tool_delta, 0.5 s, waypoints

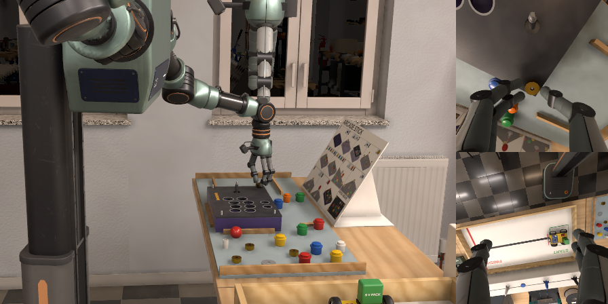R 53 115 906, 0 100 0, 2 0 100, 126, tips 0 -75 146, 12 74 147, -12 74 147. L 119 563 1961, 1 100 1, -55 0 83, 25, tips 0 22 144, 12 -23 147, -12 -19 146. Base. Camera 649, 1 23 97, 100 -2 0

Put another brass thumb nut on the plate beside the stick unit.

R500500500 L553389483499501441524t500512501i500490500m500485500 B500500500
